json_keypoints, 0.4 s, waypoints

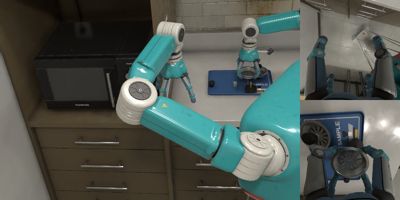R 431 -431 89, 0 -1 -100, 26 97 -1, 70, tips 0 -44 123, 40 0 123, 0 40 123, -40 0 123. L 404 108 304, 0 0 -100, 0 -100 0, 126, tips 0 73 123, 73 0 123, 0 -73 123, -73 0 123. Base. Camera -323 985 1073, 57 -59 -57, -76 -64 -9
{"right": {"points": [430.6, -429.7, 209.3, 419.4, -474.2, 89.6, 442.6, -387.2, 89.0], "thumb": [0.0, -43.7, 122.8], "index": [39.6, 0.0, 122.9], "middle": [0.0, 39.7, 122.9], "ring": [-40.0, 0.0, 122.8]}, "left": {"points": [404.6, 108.2, 424.2, 404.4, 35.3, 304.1, 404.4, 181.4, 304.3], "thumb": [0.0, 72.7, 123.1], "index": [72.8, 0.0, 123.1], "middle": [0.0, -72.8, 123.1], "ring": [-72.8, 0.0, 123.1]}, "base": [0.0, 0.0, 0.000]}

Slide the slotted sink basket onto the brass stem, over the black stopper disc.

{"right": {"points": [409.0, -419.4, 211.3, 399.5, -456.8, 91.6, 418.9, -383.9, 91.0], "thumb": [0.0, -41.2, 122.5], "index": [34.7, 0.0, 122.3], "middle": [0.0, 35.2, 122.4], "ring": [-34.5, 0.0, 122.0]}, "left": {"points": [404.4, 108.6, 424.8, 404.4, 35.7, 304.8, 404.4, 181.8, 304.9]}, "base": [0.1, 0.1, -0.001]}
